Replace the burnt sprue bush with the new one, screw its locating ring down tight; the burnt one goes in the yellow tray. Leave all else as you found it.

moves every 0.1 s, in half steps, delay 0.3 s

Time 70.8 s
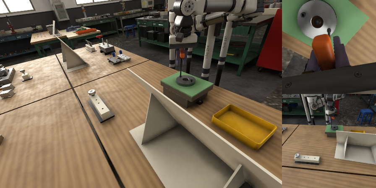C534 R539567402500600500400500505017e623520434

R501502502500380500500e500502500
R500502500500380500500e500498500
R500502500500380500500e500500500
R500502500500380500500e501496502
R500502500500382500500e502504499
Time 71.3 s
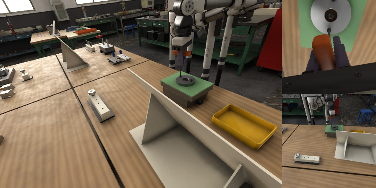C534 R539567402500600500442500419017e623513437

R500502500500382500500e499502498
R500502500498380501500e499504498
R500502500498380501500e501508498
R500502500500380500500e500500500
R500502500500380500500e498498501
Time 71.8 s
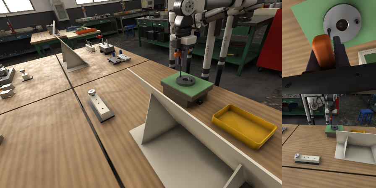C534 R539567402500600500556500417017e622513437

R500502500500382500500e499492502
R500502500500382500500e499504498
R499502498500380500500e499500498
R499502498500380500500e498498499
R499502498500380500500e499502498
